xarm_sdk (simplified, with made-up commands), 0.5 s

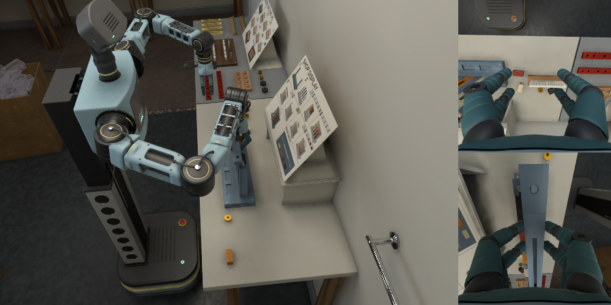R 444 -81 262, -3 5 -100, -100 0 3, 23, tips 19 -20 130, 19 20 130, -19 20 130, -19 -20 130. L 359 320 238, -1 0 -100, 0 100 0, 69, tips 18 43 131, 19 -43 131, -19 -43 131, -19 43 131. Base. Camera 369 -977 1180, 4 68 -73, 99 -10 -4
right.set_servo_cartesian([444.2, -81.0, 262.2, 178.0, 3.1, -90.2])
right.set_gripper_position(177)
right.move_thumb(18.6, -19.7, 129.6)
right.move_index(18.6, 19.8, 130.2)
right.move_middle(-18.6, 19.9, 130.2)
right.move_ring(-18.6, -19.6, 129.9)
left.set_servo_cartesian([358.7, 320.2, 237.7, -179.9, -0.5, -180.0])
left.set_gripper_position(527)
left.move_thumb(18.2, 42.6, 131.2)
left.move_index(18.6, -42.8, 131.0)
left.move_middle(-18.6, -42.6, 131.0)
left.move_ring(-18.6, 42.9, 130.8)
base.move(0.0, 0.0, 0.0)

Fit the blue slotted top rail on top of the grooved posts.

right.set_servo_cartesian([462.9, -81.4, 253.4, 179.0, 2.6, -90.6])
right.set_gripper_position(65)
right.move_thumb(18.6, 0.4, 121.6)
right.move_index(18.6, -13.8, 112.0)
right.move_middle(-18.6, -13.8, 111.7)
right.move_ring(-18.6, 13.5, 111.9)
left.set_servo_cartesian([358.6, 320.4, 237.6, -179.9, -0.5, -180.0])
left.set_gripper_position(526)
left.move_thumb(18.2, 43.3, 131.2)
left.move_index(18.6, -42.7, 131.0)
left.move_middle(-18.6, -42.5, 131.0)
left.move_ring(-18.6, 43.5, 130.7)
base.move(0.1, 0.2, 0.0)
